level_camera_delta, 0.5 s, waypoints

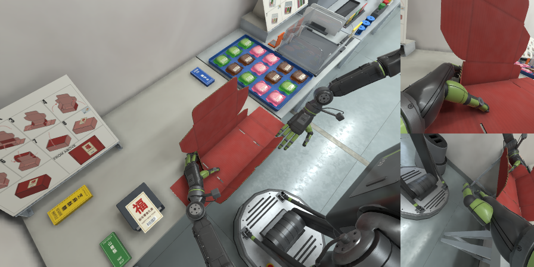R 447 859 466, 4 100 5, -71 7 -70, 41, tips 74 92 59, 26 143 96, 4 153 102, -18 145 97, -39 123 85. L 23 801 313, 46 54 70, 64 35 -69, 96, tips 37 11 122, 20 -100 125, 4 -107 125, -12 -107 122, -28 -105 102. Base. Camera 1597, 0 87 48, 100 0 0

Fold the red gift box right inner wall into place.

R498500500500501500501t500500500i500500500m500501499r500500500l498507489 L504515498501503507500t460502496i503509502m500500500r500501500l500501500 B500500501
